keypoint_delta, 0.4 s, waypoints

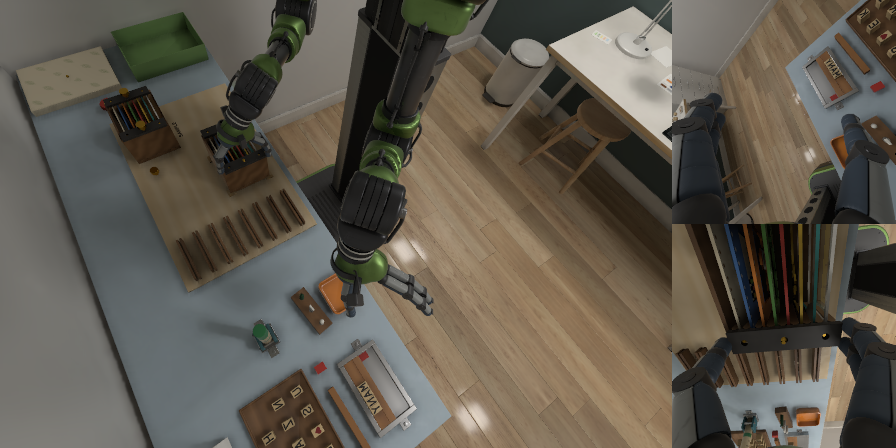R -182 779 539, 1 100 -1, 84 0 54, 119, tips 0 -68 145, 12 68 146, -12 68 146. L 148 598 111, 52 71 -46, -81 59 0, 126, tips 0 75 145, 12 -74 147, -12 -74 147. Base. Camera 917, 9 91 41, 100 -9 0

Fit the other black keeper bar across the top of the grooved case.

R500503500513501508487501492t500511502i500492502m500491502 L500500500500500500500500500 B500500500
